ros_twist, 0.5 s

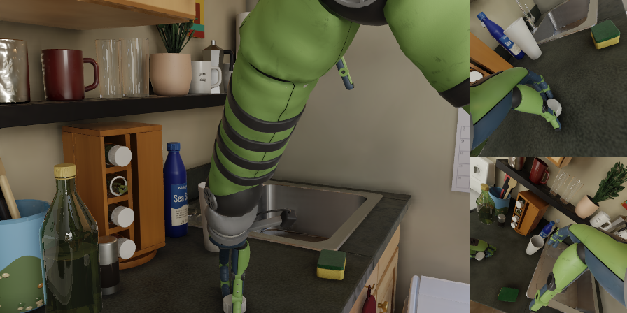R 571 -187 379, 0 0 -100, 100 0 0, 118, tips 15 -28 141, 23 110 144, 6 110 144. L 619 55 16, 0 0 -100, -60 80 0, 51, tips 15 -9 146, 23 -74 143, 6 -75 143. Camera 283 655 388, 48 -86 -17, -87 -49 0

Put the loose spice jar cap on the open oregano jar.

right_twist: {linear: {x: 0.000, y: 0.000, z: 0.000}, angular: {x: 0.00, y: 0.00, z: 0.00}}
right_gripper: {position: 0.118}
right_thumb: {thumb_x: 0.000, thumb_y: 0.000, thumb_z: 0.000}
right_index: {index_x: 0.000, index_y: 0.000, index_z: 0.000}
right_middle: {middle_x: 0.000, middle_y: 0.000, middle_z: 0.000}
left_twist: {linear: {x: 0.000, y: 0.000, z: 0.000}, angular: {x: 0.00, y: 0.00, z: 0.00}}
left_gripper: {position: 0.024}
left_thumb: {thumb_x: 0.000, thumb_y: -0.019, thumb_z: 0.001}
left_index: {index_x: 0.000, index_y: 0.027, index_z: 0.000}
left_middle: {middle_x: 0.000, middle_y: 0.027, middle_z: 0.000}
